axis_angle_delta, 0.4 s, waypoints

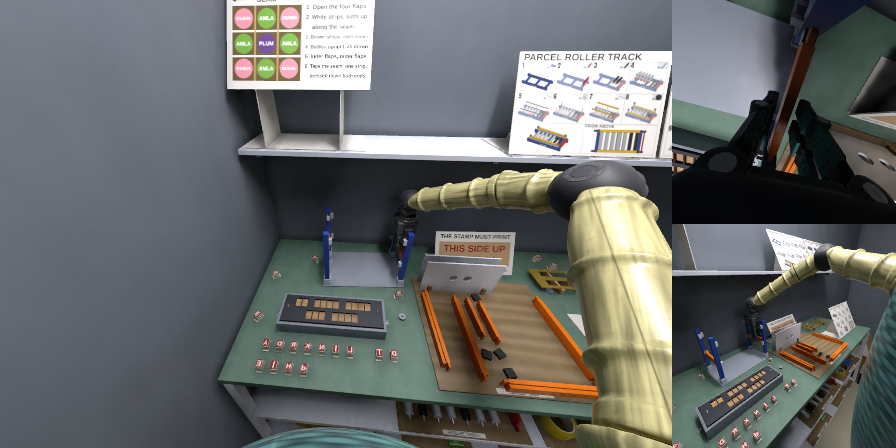R 901 -201 152, 0 0 -100, 8 -100 0, 26. Base. Camera 138 8 805, 81 8 -58, 10 -100 0

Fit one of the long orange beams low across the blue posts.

position: -2.1 -4.7 4.8; gripper: 3.7
base: 0.0 0.0 0.0
